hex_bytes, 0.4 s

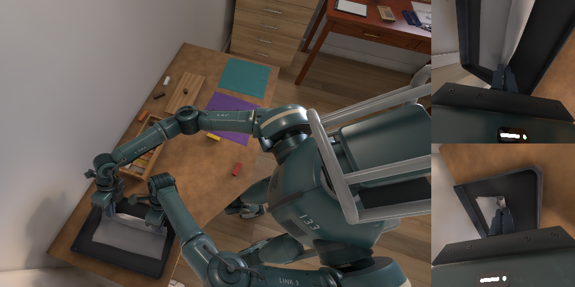R -341 777 134, -14 84 -52, 22 54 81, 4. L -160 773 81, -13 86 -49, 23 50 83, 4. Base. Camera 808, 4 88 48, 100 -5 0

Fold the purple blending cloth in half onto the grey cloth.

7FF7D4805800800800C947FE7D2802800800800C7E800800800
